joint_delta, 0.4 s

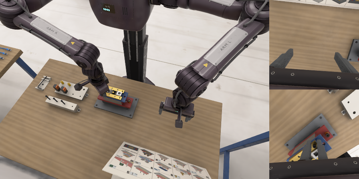R joints 95 12 -112 101 -69 1 32, 404 -6 149, 0 -1 -100, -56 -83 0, 15. L joints 111 69 -129 108 -70 1 -53, 423 361 172, 0 0 -100, 1 -100 0, 110. Torso joints 871. Base. Camera 709 287 857, -46 -18 -87, -31 95 -3

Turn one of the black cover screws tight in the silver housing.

R556465439505563542051485 L501500500501499500500500 B500500500
